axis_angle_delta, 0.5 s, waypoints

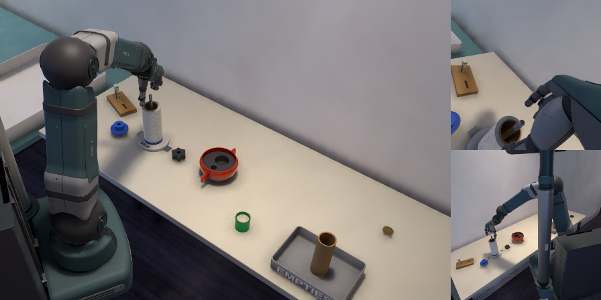R 359 427 189, -9 11 -99, 74 67 1, 48, tips 15 4 124, 15 90 125, 6 44 74. Base. Camera 29 -733 1050, 34 66 -67, 91 -42 4

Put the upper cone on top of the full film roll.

position: -7.4 6.8 -8.3; rotation: -0.21 -0.24 0.95 20.5; gripper: 4.0; thumb: 0.0 0.6 0.0; index: 0.0 -0.6 0.0; middle: 0.0 0.0 0.0
base: 0.0 0.0 0.0
